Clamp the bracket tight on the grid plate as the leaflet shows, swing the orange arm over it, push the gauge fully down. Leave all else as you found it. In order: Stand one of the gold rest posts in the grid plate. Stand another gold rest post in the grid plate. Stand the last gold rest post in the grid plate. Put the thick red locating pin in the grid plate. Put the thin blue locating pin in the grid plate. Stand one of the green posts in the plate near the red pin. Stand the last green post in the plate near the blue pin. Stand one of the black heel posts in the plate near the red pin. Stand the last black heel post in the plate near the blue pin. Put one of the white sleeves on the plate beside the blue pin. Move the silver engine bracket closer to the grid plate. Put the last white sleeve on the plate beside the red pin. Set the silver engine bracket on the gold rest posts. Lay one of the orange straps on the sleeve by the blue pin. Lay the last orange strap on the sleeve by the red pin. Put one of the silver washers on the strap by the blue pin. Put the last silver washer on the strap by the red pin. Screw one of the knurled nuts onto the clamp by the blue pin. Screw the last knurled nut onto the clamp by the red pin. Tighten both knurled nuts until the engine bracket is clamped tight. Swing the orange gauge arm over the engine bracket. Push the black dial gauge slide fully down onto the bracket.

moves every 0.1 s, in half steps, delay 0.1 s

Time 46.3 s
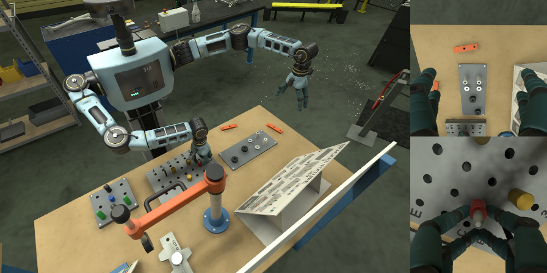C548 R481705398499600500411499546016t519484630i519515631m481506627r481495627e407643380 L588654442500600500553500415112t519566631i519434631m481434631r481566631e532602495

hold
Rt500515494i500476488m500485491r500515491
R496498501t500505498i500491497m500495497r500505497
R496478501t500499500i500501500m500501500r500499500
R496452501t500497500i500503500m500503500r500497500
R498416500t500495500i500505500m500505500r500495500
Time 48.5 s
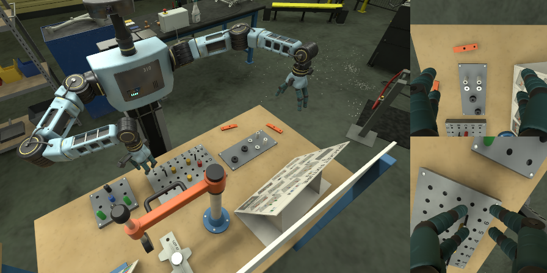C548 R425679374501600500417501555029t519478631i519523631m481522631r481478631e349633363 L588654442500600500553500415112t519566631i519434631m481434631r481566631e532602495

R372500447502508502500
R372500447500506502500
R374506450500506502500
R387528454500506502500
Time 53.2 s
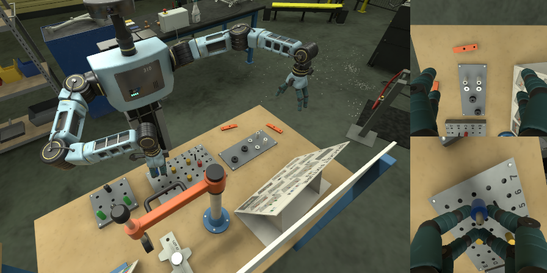C548 R442683371499600500489500599016t519485630i519516630m481505628r481495628e365637362 L588654442500600500553500415112t519566631i519434631m481434631r481566631e532602495

R545574512
R521578507
R506568503
R498554500
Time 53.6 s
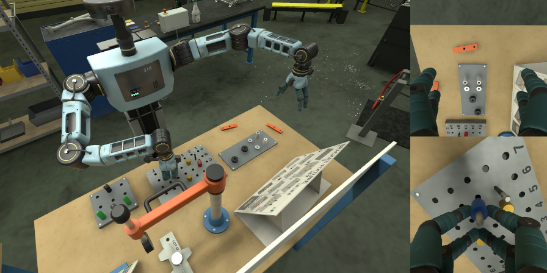C548 R450693373499600500496500600016t519485630i519516630m481505628r481495628e374642364 L588654442500600500553500415112t519566631i519434631m481434631r481566631e532602495

R496534499
hold
hold
hold
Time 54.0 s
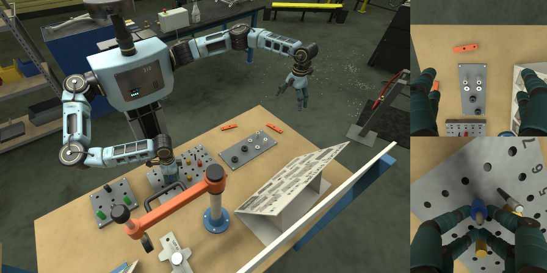C548 R450701373500600500496500600016t519485630i519516630m481505628r481495628e374645365 L588654442500600500553500415112t519566631i519434631m481434631r481566631e532602495

hold
R496500499502500500500
R498502498506500501500
R498504498
R498508500506500501500
R498510500
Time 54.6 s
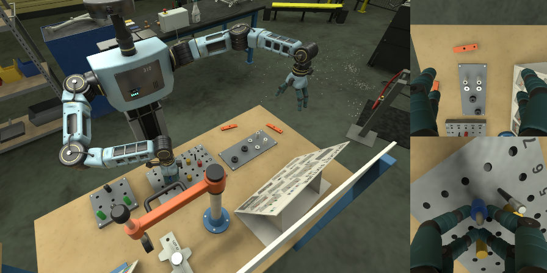C548 R450701373500600502496498600016t519485630i519516630m481505628r481495628e374645365 L588654442500600500553500415112t519566631i519434631m481434631r481566631e532602495

R498512502
R498512502
R496514501
R496514499
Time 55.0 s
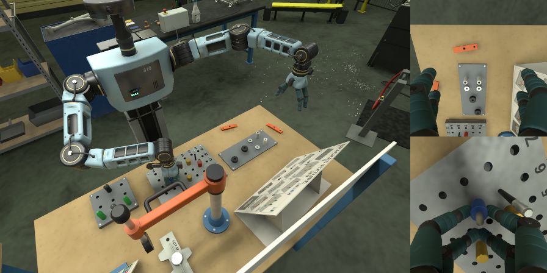C548 R450703373499600504496496600016t519485630i519516630m481505628r481495628e374646366 L588654442500600500553500415112t519566631i519434631m481434631r481566631e532602495

R496512499
R498508502
hold
hold
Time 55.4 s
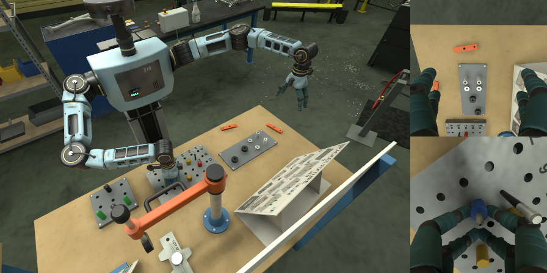C548 R450705372500600504496496600015t519485630i519516630m481505628r481495628e374647366 L588654442500600500553500415112t519566631i519434631m481434631r481566631e532602495

R498498500
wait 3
R496500501
hold
Rt500513495i500475488m500482490r500518490
Rt500505499i500491497m500494497r500506497
R496494501t500499500i500501500m500501500r500499500
R496474501t500497500i500503500m500503500r500497500
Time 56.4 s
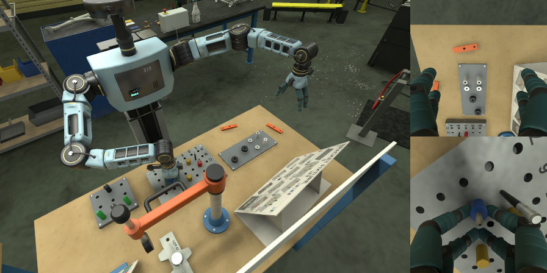C548 R450705372499600504496496600016t519484630i519516630m481506628r481495628e374647366 L588654442500600500553500415112t519566631i519434631m481434631r481566631e532602495

R498446500t500495500i500505500m500505500r500495500
R498414500t500493500i500506500m500512501r500488501
R490394497t500495501m500512502r500487502
R462402484499494496500t500499501i500502500m500511502r500489502
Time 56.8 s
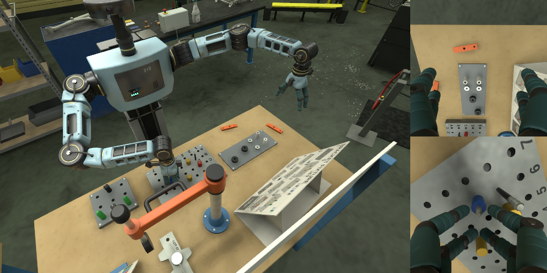C548 R450700372500600504496496600024t519480630i519520631m481509629r481491629e374644365 L588654442500600500553500415112t519566631i519434631m481434631r481566631e532602495

R428424468499488492500r500493501
R398456451500484488500t500501500
R379480442502482486500
R371494439502480486500
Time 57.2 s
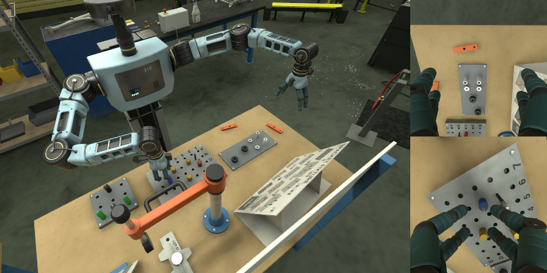C548 R441684368504600503491498600030t519478631i519523631m481521631r481479631e363638362 L588654442500600500553500415112t519566631i519434631m481434631r481566631e532602495

R369498439500478488500m500501500r500499500
R371500439500478488500
R377506442500478486500
R400532453499482490500
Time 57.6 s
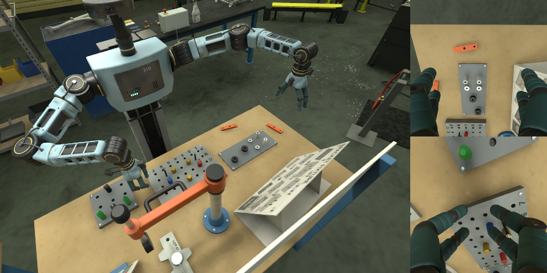C548 R420683358512599504478499598030t519478631i519523631m481522631r481478631e338634367 L588654442500600500553500415112t519566631i519434631m481434631r481566631e532602495

R430562468499488494500
R462580482
R483582494
R494570499
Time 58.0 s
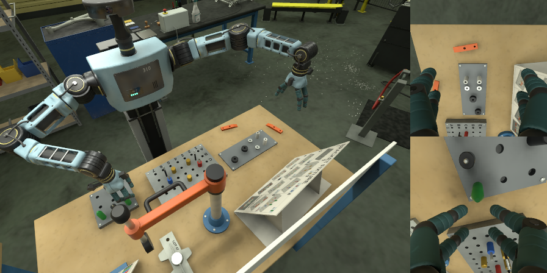C548 R407692351517598505470500595030t519478631i519523631m481522631r481478631e325631373 L588654442500600500553500415112t519566631i519434631m481434631r481566631e532602495

R498554502
R497532504
R498514502
hold
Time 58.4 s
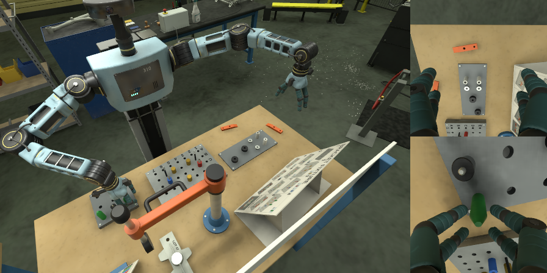C548 R406702351516599505470500595030t519478631i519523631m481522631r481478631e326634373 L588654442500600500553500415112t519566631i519434631m481434631r481566631e532602495

hold
hold
Rt500506500i500495500m500495500r500505500
R500498500t500503500i500497500m500498500r500502500
Rt500508497i500488496m500488496r500513496
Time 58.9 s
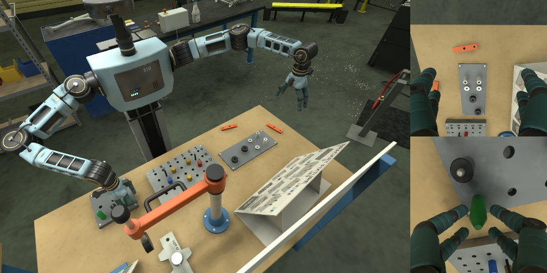C548 R406702351516599505470500595028t519478631i519523631m481522631r481478631e326634373 L588654442500600500553500415112t519566631i519434631m481434631r481566631e532602495

Rt500505500i500496500m500496500r500504500
R500500502i500497501r500503501
Rt500497501i500503501m500500502r500501502
Rm500498501r500502501
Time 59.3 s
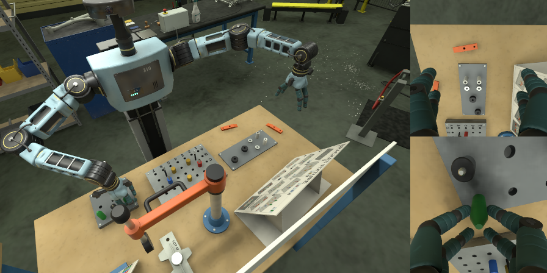C548 R407702351516599505470500595019t519483631i519518631m481515630r481485630e326634373 L588654442500600500553500415112t519566631i519434631m481434631r481566631e532602495

Rm500497501r500503500
Rt500509497i500488496m500491496r500510496
R498498502t500518494i500476491m500480491r500520490
R498490502t500504501i500497501m500499501r500500501
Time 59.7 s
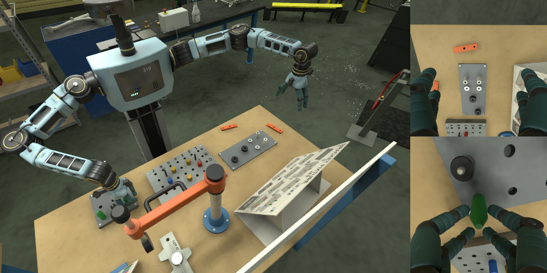C548 R407702351516599505470500595021t519482631i519519630m481513631r481488631e326634373 L588654442500600500553500415112t519566631i519434631m481434631r481566631e532602495

R498480502t500504499i500492498m500495499r500504499
R498464500t500511495i500479491m500485493r500514493
R500450502t500518490i500470483m500476484r500524485
R505432505t500517492i500472485m500479487r500521487
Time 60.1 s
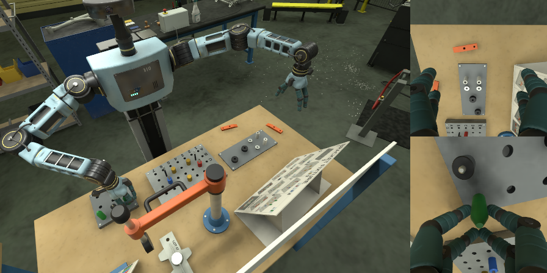C548 R407700351516599505470500595017t519484631i519517631m481506629r481494629e326634373 L588654442500600500553500415112t519566631i519434631m481434631r481566631e532602495

R517424508t500519492i500470484m500477486r500524486
R546436521t500519491i500470484m500477485r500524485
R576456533m500476485e561516466
R603476545e587522458
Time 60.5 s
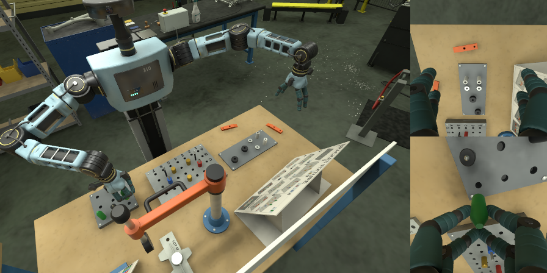C548 R410689352517599505470500595016t519485630i519516630m481505628r481495628e327632372 L588654442500600500553500415112t519566631i519434631m481434631r481566631e532602495

R616488549e603532460
R620494553e612532465
R620496553500500498500e617530474
R620498553
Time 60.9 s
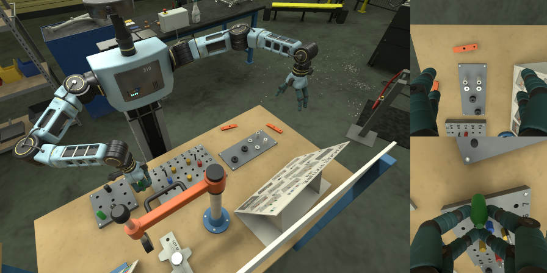C548 R428686359516599505470500595015t519485630i519516630m481505629r481495628e343637365 L588654442500600500553500415112t519566631i519434631m481434631r481566631e532602495

R622498554
R622498554
R622498554
R622498554
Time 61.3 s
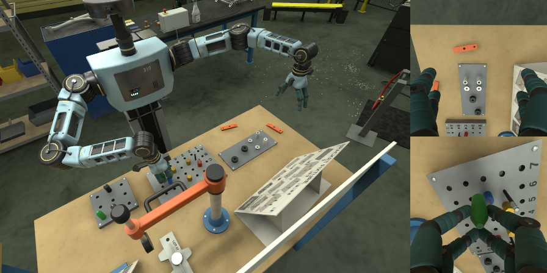C548 R446686367516599505470500595015t519485630i519516630m481505629r481495628e364640363 L588654442500600500553500415112t519566631i519434631m481434631r481566631e532602495

R620498553
R612502550
R599512544
R572530532
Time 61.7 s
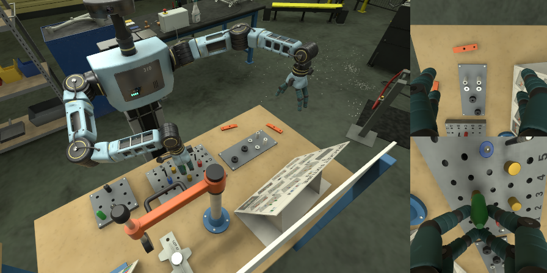C548 R470686377516599506470500595015t519485630i519516630m481505629r481495628e385641366 L588654442500600500553500415112t519566631i519434631m481434631r481566631e532602495

R544548520
R517552508
R504548503
R496530499
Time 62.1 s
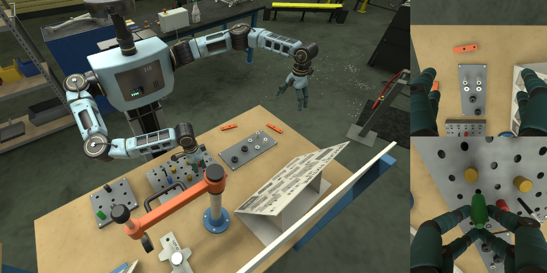C548 R480693381516599505470500595015t519485630i519516630m481505629r481495628e394642371 L588654442500600500553500415112t519566631i519434631m481434631r481566631e532602495

R496514499
hold
hold
hold
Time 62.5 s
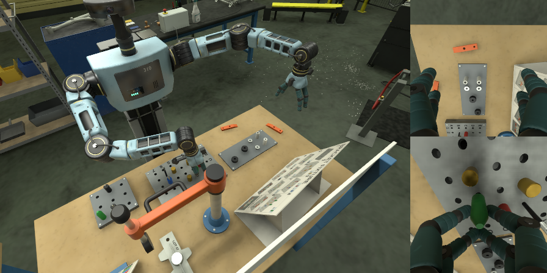C548 R480697381517598505470500595015t519485630i519516630m481505629r481495628e394644372 L588654442500600500553500415112t519566631i519434631m481434631r481566631e532602495

Rt500519492i500469483
R498500500502500502500
R500500500503500505500
R500504500
R500508500
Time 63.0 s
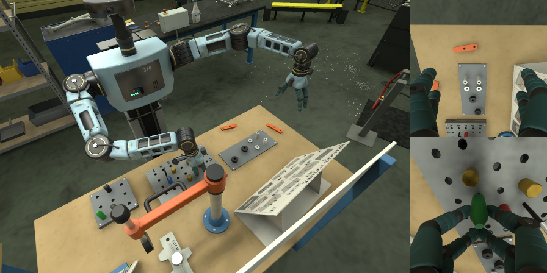C548 R480697381516598506470499595015t519485630i519516630m481505629r481495628e395644372 L588654442500600500553500415112t519566631i519434631m481434631r481566631e532602495

R498510502
R496512501
R496512501
R496512501
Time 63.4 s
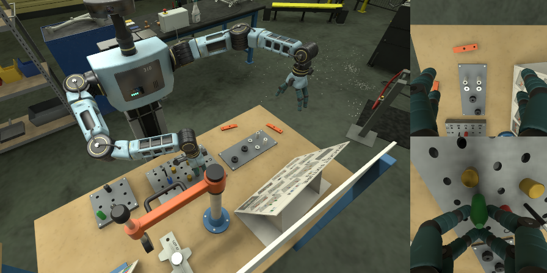C548 R481699381515599507470498595015t519485630i519516630m481505629r481495628e395645373 L588654442500600500553500415112t519566631i519434631m481434631r481566631e532602495

R498512502
R498510500
hold
hold
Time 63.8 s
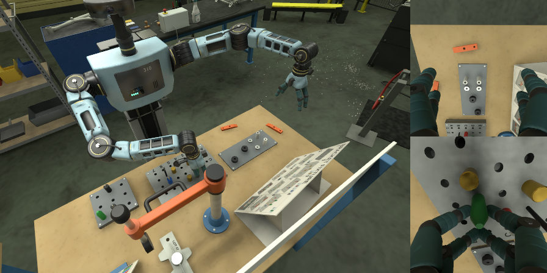C548 R481701381515599507470498595015t519485630i519516630m481505629r481495628e395645373 L588654442500600500553500415112t519566631i519434631m481434631r481566631e532602495

hold
hold
Rt500510496i500483493m500487493r500513493
R496496499t500499500i500499500m500501500r500501500
R496476499t500498500i500502500m500502500r500498500
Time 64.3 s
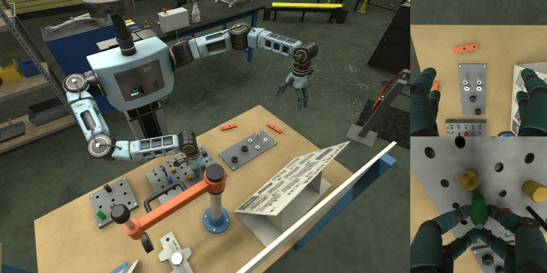C548 R481701381515599507470498595016t519485630i519517630m481506629r481495628e396645373 L588654442500600500553500415112t519566631i519434631m481434631r481566631e532602495

R494450499t500496500i500504500m500504500r500496500
R481418493t500494500i500506500m500511501r500488501
R462406486t500493501i500507500m500512502r500487502
R428424470503496496500t500497501i500503500m500511502r500488502
